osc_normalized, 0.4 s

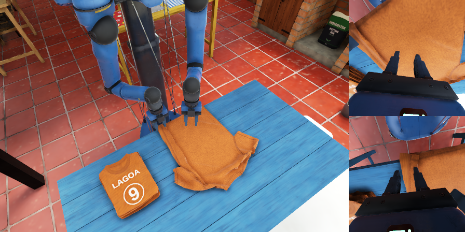R 275 -140 827, 5 0 -100, 0 100 0, 36. L 362 -2 849, 15 -12 -98, 57 82 -1, 40. Base. Camera 863 -331 1676, -56 27 -79, 51 86 -7

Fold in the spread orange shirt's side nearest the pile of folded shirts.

[-0.001, 0.003, -0.015, 0.001, 0.025, -0.014, 0.23, -0.230, 0.209, -0.076, 0.050, 0.073, 0.000, 0.15, 0.000, 0.000, 0.000]
